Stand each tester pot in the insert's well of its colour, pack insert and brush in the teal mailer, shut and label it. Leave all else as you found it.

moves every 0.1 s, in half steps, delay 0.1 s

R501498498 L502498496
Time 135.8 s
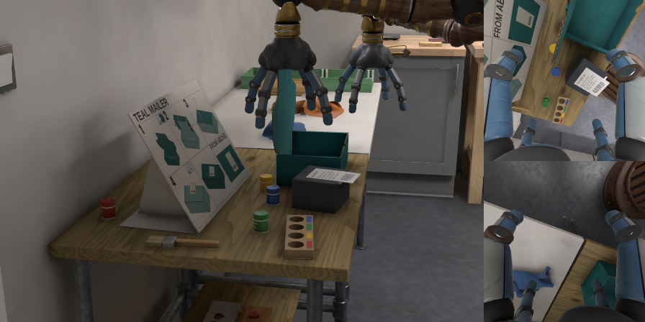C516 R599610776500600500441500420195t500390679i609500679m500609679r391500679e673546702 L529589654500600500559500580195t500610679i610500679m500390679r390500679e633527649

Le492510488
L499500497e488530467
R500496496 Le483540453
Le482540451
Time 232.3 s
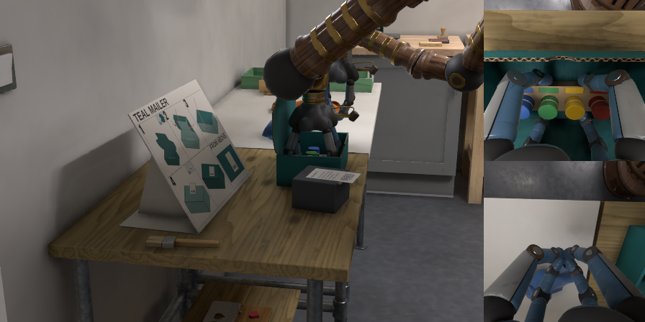C516 R575622785500600500417500444006t500486678i512499678m501512678r489498678e655579723 L550640711500600500554500416076t500549678i547503678m496453677r452496677e528558609

hold
hold
hold
L503496497
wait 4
Lt499492498i490495497m505511497r511506497
Lt500498500i498498500m502502500r503502500
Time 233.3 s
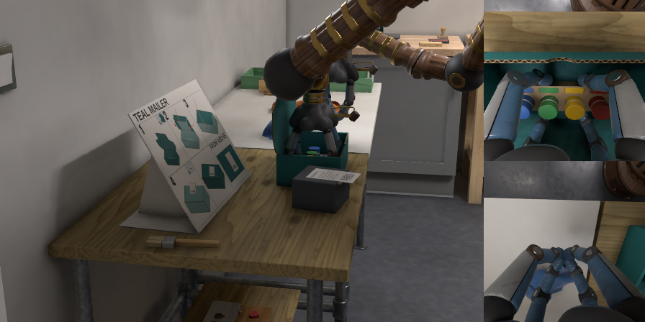C516 R575622785500600500417500444006t500486678i512499678m501512678r489498678e655579723 L550640710500600500554500416077t500549678i547503678m496453677r452496677e529559609

Lt500501500i501500500m500499500r499500500
Lt500501500i502499500m501498500r499501500
Lt500502500i502499500m501498500r498501500
Lt500502500i503499500m501498500r498501500
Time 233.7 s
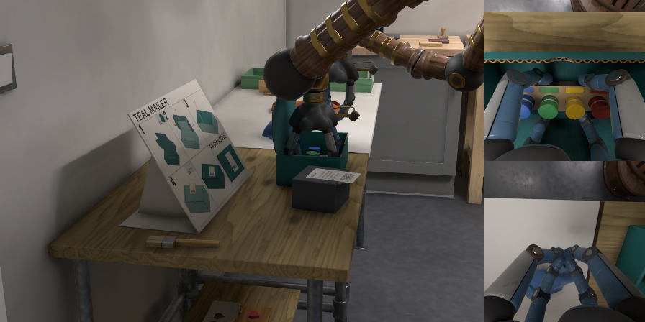C516 R575622785500600500417500444006t500486678i512499678m501512678r489498678e655579723 L550640710500600500554500416080t500551678i549504678m496451678r450495678e529559609

Lt500505500i507498500m502494500r495503500
Lt500507500i508496500m503493500r493504500
Lt500504501i506497501m503494501r495504501
hold
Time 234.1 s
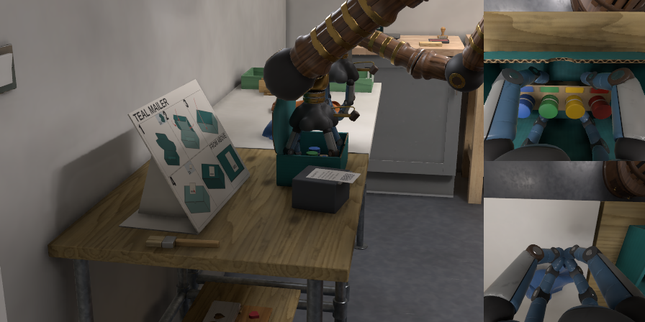C516 R575622785500600500417500444006t500486678i512499678m501512678r489498678e655579723 L550640710500600500554500416094t500557679i557501678m499444678r444499678e528558609

hold
hold
Lm501500500
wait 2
L502492496
L502480496
L501458498
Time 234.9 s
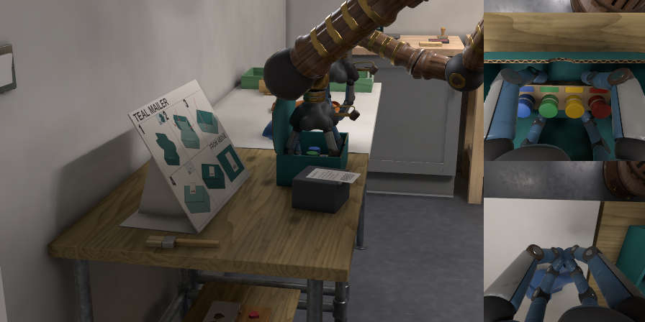C516 R575622785500600500417500444006t500486678i512499678m501512678r489498678e655579723 L550639710500600500554500416095t500557679i558501679m500443679r443500679e528558608

L499438497e483476508
L499428497e479470508
L501426498
L501426498
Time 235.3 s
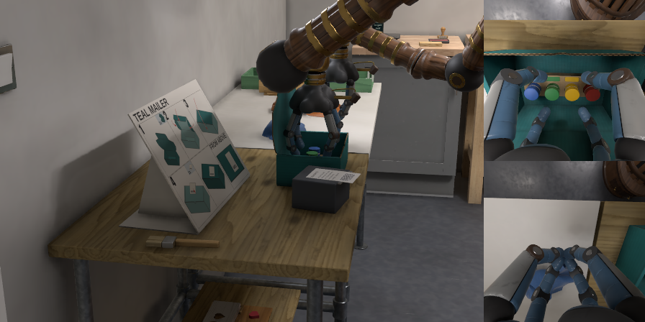C516 R575622785500600500417500444006t500486678i512499678m501512678r489498678e655579723 L550625710500600500554500416095t500557679i558501679m500443679r443500679e525554608

L501436498
L501464498
hold
hold
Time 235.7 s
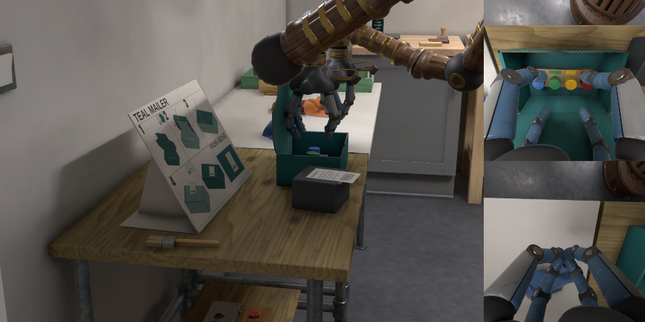C516 R575622785500600500417500444006t500486678i512499678m501512678r489498678e655579723 L550615710500600500554500416095t500557679i558501679m500443679r443500679e522551609

hold
hold
L509490443502514501500t500495500i497499500m500503500r504500500e481506459
L517482390502530501500t500490500i491499500m500509500r509500500e466514411
L513482368503536499500t500487500i488500500m500512500r512500500e464516391
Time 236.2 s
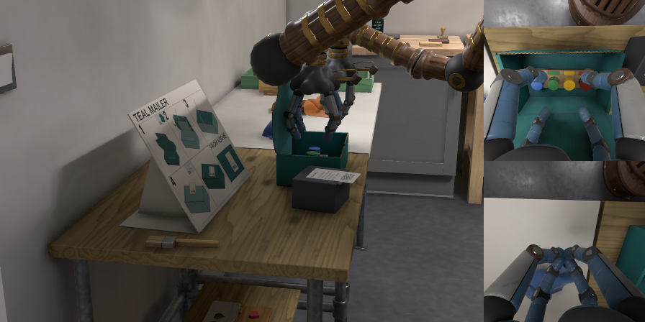C516 R575622785500600499417500444006t500486678i512499678m501512678r489498678e655579723 L551614706500600500551500414093t500556679i557500679m500443679r443500679e521551606

L505486367503536499500t500487500i488500500m500512500r512500500e468508388
L491490370501538498500t500487500i488500500m500512500r513500500e470500383
L478492375499538497500t500494500i488500500m500512500r513500500e472490379
L461498379499538497500t500493500i489500500m500510500r506500500e473478375
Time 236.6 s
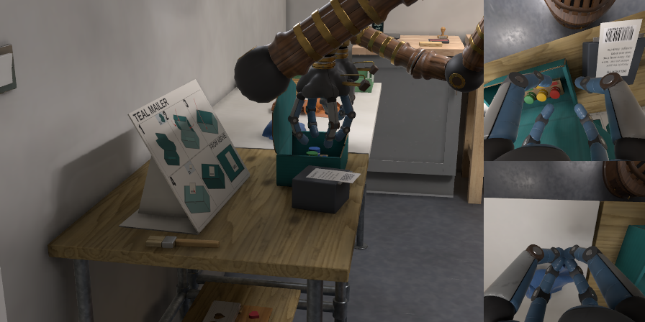C516 R575622784500600500417500444006t500486678i512499678m501512678r489498678e655579723 L552611678500600504525504403064t500540679i544500679m500456679r457500679e513554579

L447502381498538499500i495500500m500505500r506500500e476468370
L433504388499538497500t500497499i498500499m500502499r503500499e483460373
L425506396501536498500i498500500m500502500r503500500e490454376
L416510401501536498500
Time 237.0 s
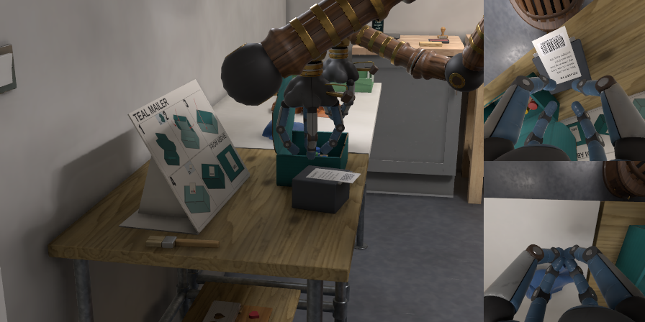C516 R575622785500600499417500444006t500486678i512499678m501512678r489498678e655579723 L541611653502600505496505400049t500533679i535500679m500465679r465500679e509547550

L413512404501534498500
L411510407500532500500
L413510408500534500500
L413510408502534501500
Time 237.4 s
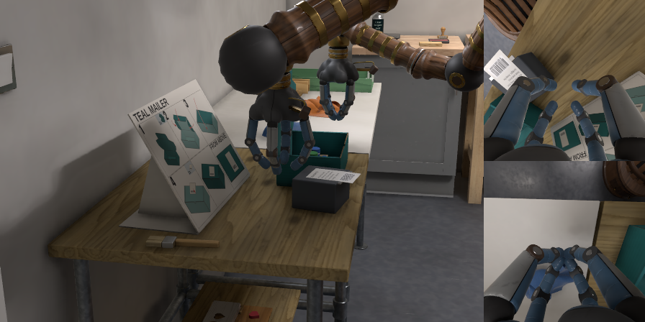C516 R575622784500600500417500444006t500486678i512499678m501512678r489498678e655579723 L522614632504600506470507405047t500534679i533500679m500467679r467500679e510537524

L413510408502534501500e515448424
L415512409503534499500e515450435
L413510410503532499500
L413508410502532501500
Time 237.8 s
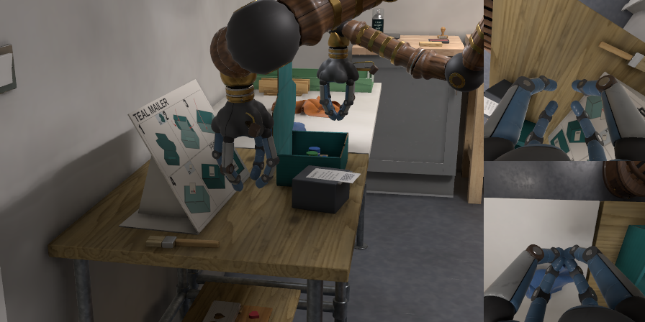C516 R575622784500600500417500444006t500486678i512499678m501512678r489498678e655579723 L502617612506600507446509417047t500534679i533500679m500467679r467500679e514525506

L412508412502534501500
L410510422502534501500
L412516436502532501500e496484498
L442534462501520503500e493502510
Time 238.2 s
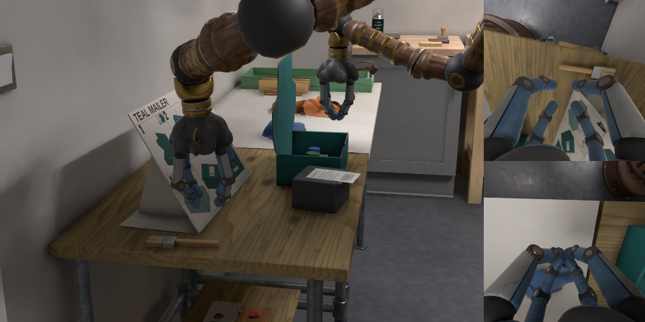C516 R575622784500600500417500444006t500486678i512499678m501512678r489498678e655579723 L482619593508599507426511433047t500534679i533500679m500467679r467500679e517519497

L478550486499506502500
L499536497
hold
hold
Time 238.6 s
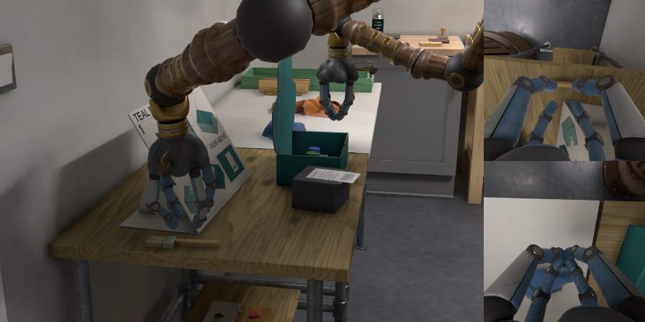C516 R575622784500600500417500444006t500486678i512499678m501512678r489498678e655579723 L473628587510599506421511440047t500534679i533500679m500467679r467500679e517521498

hold
hold
L504498502
L505498504
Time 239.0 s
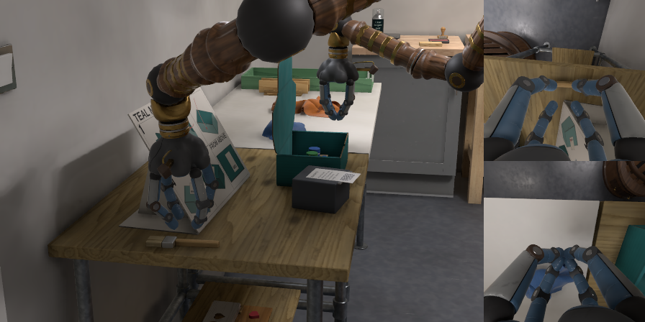C516 R575622784500600500417500444006t500486678i512499678m501512678r489498678e655579723 L474628587509599506421511440047t500534679i533500679m500467679r467500679e517521498

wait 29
Rm500498498
hold
hold
Rm501497499
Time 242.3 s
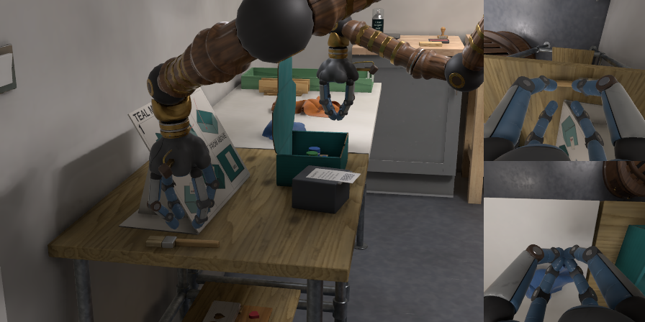C516 R575622784500600500417500444006t500486678i512499678m500512678r489498678e655579723 L474628588509599506421511440047t500534679i533500679m500467679r467500679e517521499

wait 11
L507520505t500496500i495500500m500505500r506500500
L509540510
L508548508t500496501i494500500m500505500r506500500
L504544502t500496501i494500500m500505500r506500500
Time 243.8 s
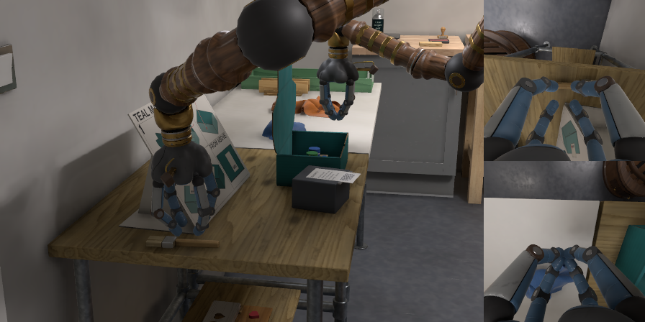C516 R575622784500600500417500444006t500486678i512499678m500512678r489498678e655579723 L475634589509599506421511440040t500530679i529500679m500471679r471500679e517524500

L503530499t500495500i494500500m500505500r506500500
L503516499t500494500i494500500m500505500r506500500
L504506500t500494499i494500499m500506499r507500499
Lt500495500i494500500m500506500r507500500
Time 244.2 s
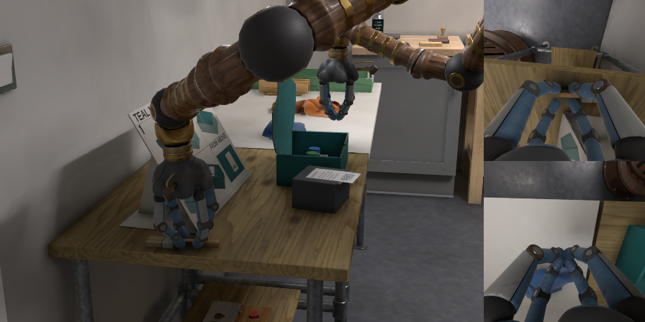C516 R575622784500600500417500444006t500486678i512499678m500512678r489498678e655579723 L475640589509599506421511440029t500524679i523500679m500476679r478500680e518529502

Li497500500m500505500r502500500
Lt500497498i496500497m500504498r505501497
Lt500494496i490499494m501509494r510501493
Lt500490494i485499491m501513491r516502490
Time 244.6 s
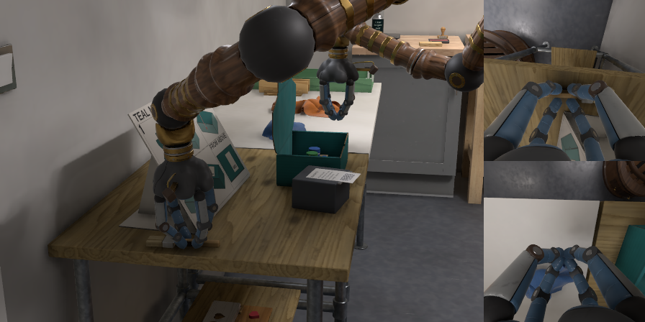C516 R575622784500600500417500444006t500486678i512499678m500512678r489498678e655579723 L475640589509599506421511440023t500522679i520501679m499479679r480499680e518529502

L502498501i486498493m502512493
Lm503509496r513504493
Rm502497498 L502492501i490496495m504507497r513505493
L503480499i490495495r513506493e494486499
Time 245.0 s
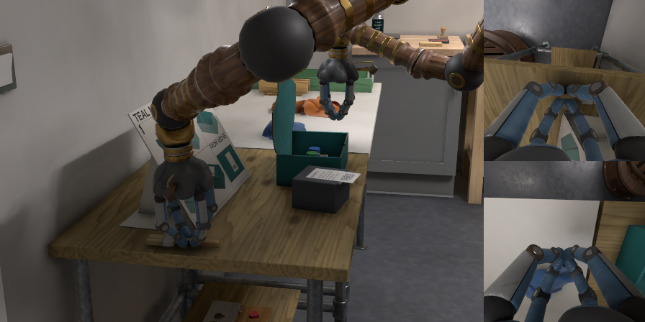C516 R575622784500600500417500444006t500486678i512499678m500512678r489498678e655579723 L475640589509599506421511440017t500520678i517503677m498483676r482497678e518529502

L512458498500496500500r513507493e496474489
L530438502500492500500
L567444511500482500500i491497495m502509495r510503495
L598460525500472500500
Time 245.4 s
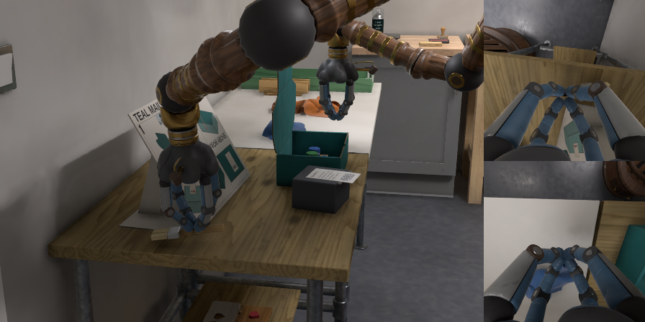C516 R575622784500600500417500444006t500486678i512499678m501512678r489498678e655579723 L479630590508599506424510436013t500517676i515503677m498484676r486498676e518524499

L598468555500468500500
L586470583500466500500
L577472599501466498500t500496498e475534552
L572474601501468498500
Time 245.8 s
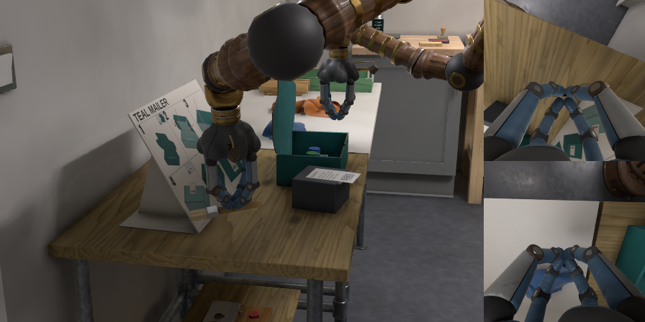C516 R575622784500600500417500444006t500486678i512499678m501512678r489498678e655579723 L499623603505599509442510419012t500517676i515503676m498484676r486497676e521527498

L573472599500468500500
L574470597500468500500
L574470597501468498500
L573472599501468498500
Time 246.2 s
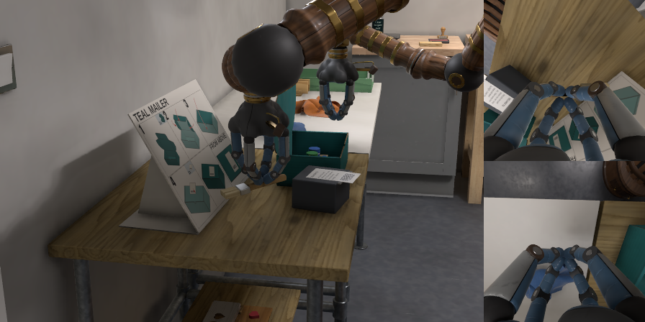C516 R575622784500600500417500444006t500486678i512499678m501512678r489498678e655579724 L515617625503599510464510407012t500517676i515503676m498484676r486497676e515536512

Rm501497499 L571474598500468500500
L571472598500468500500e484538613
L573472599502468501500e489536617
L573472599502468501500e495536622
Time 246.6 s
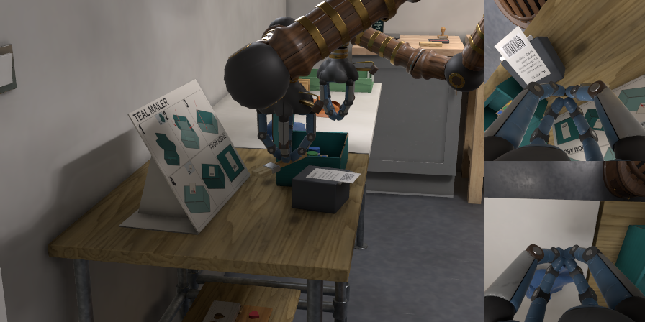C516 R575622784500600500417500444006t500486678i512499678m501512678r489498678e655579723 L530611647502599510488510401012t500517676i515503676m498484676r486497676e511546535

L571474598500468500500e504534626
L566474600502468501500e510526628
L557480605502466501500e516520629
L548488610502466501500e523516630
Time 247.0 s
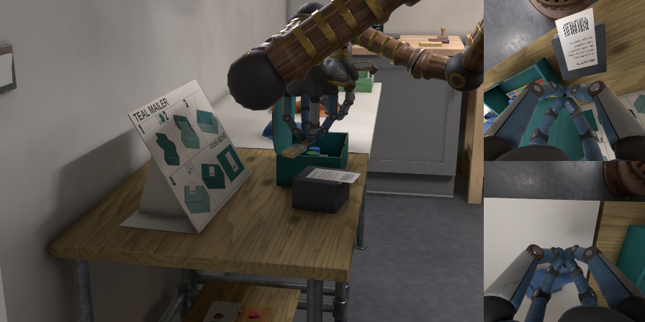C516 R575622785500600500417500444006t500486678i512499678m501512678r489498678e655579723 L545606670499600510513510401012t500517676i515503676m498484676r486497676e511553563

L531498616502466501500e525506624
L516506618502466501500e528498617
L505512620504468502500e531492609
L497520614504470502500e532490599
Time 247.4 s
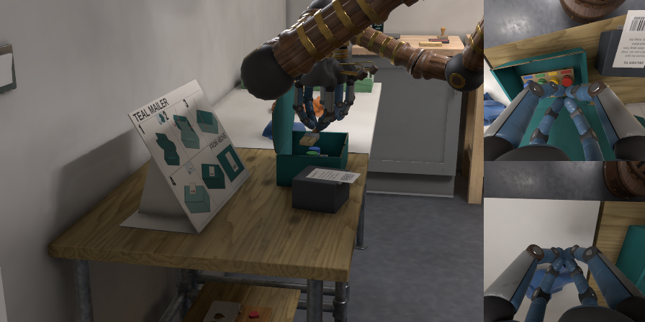C516 R575622785500600500417500444006t500486678i512499678m501512678r489498678e655579723 L551607700496600508542509410012t500517676i515503676m498485676r486497676e519554597

L493532591504476502500e529494574
L493540562504484502500
L494528528506492502500
L496510505
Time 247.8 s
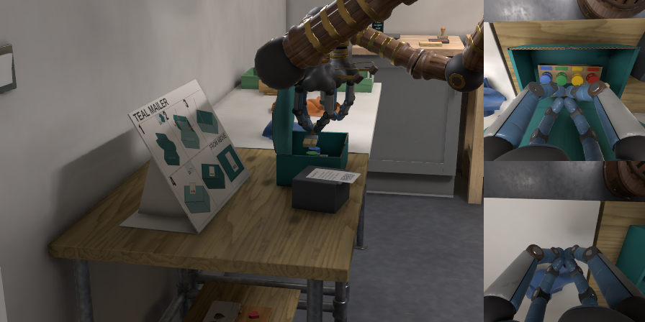C516 R575622785500600500417500444006t500486678i512499678m501512678r489498678e655579723 L551614715495600507554509416012t500517676i515503676m498485676r486497676e525553610

hold
hold
hold
hold
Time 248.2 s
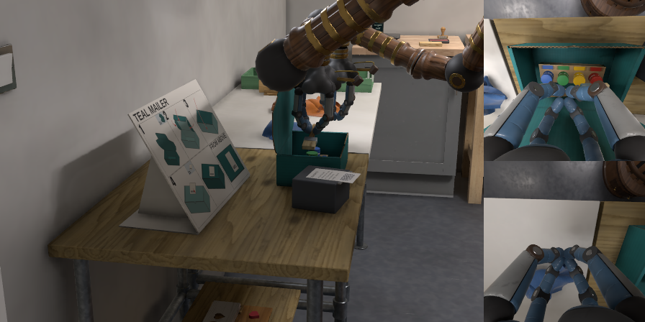C516 R575622784500600500417500444006t500486678i512499678m501512678r489498678e655579723 L550614715494599509554511416012t500517676i515503676m498485676r486497676e524554609

L499498497
L498498495
L498498495
hold
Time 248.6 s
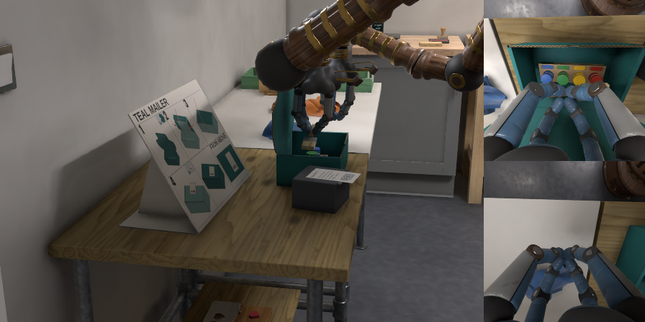C516 R575622785500600500417500444006t500486678i512499678m501512678r489498678e655579723 L550614715494599509554511416012t500517676i515503676m498485676r486497676e524554609

hold
hold
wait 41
L500500504484502502500
L499504508472504505500
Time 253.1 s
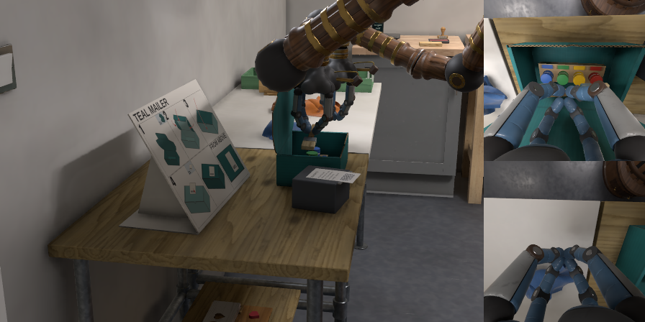C516 R575622785500600500417500444006t500486678i512499678m501512678r489498678e655579723 L550614715494599509553511416012t500517676i515503676m498485676r486497676e524554609

L501510507481502505500
L502518501
L500530496499500502500
L498540495
